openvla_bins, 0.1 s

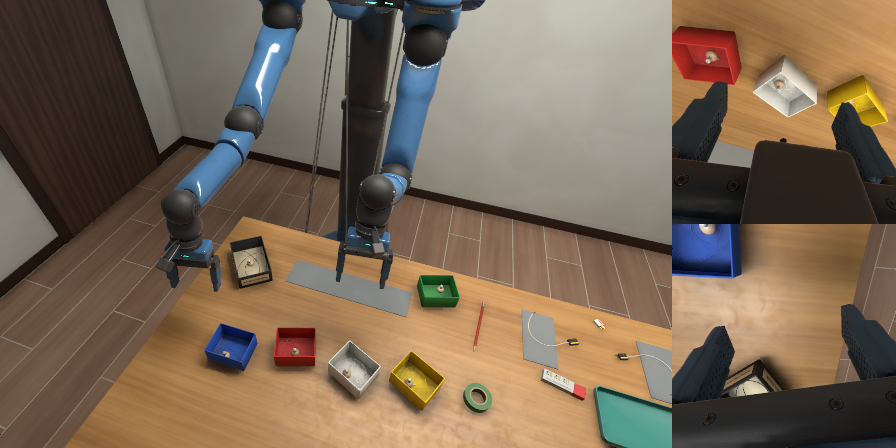R -346 145 923, -7 81 58, -100 -9 0, 93. L 59 130 895, -13 89 44, 99 16 -3, 94. Camera 909, 3 -72 -69

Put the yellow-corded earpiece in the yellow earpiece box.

128 128 128 128 128 128 253 116 124 132 128 133 133 255
